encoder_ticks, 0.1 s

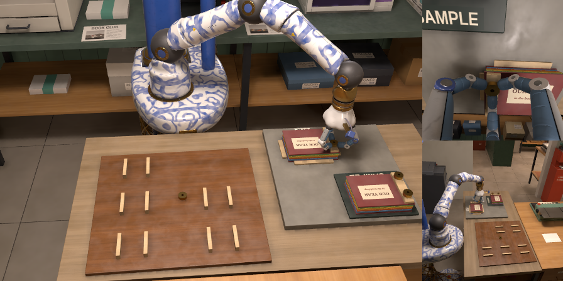R joints -63 51 -22 67 18 65 164, 430 457 61, 1 0 -100, -54 -84 -1, 20, tips 0 -19 132, 16 9 132, -16 9 132. Torso joints 573. Base. Camera 1400 -70 995, -74 12 -66, 16 99 0
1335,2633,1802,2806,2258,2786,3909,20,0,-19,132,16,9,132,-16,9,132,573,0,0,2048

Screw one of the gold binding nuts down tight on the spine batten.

1346,2629,1822,2804,2241,2785,3822,22,0,-20,132,17,10,132,-16,8,131,573,0,0,2048
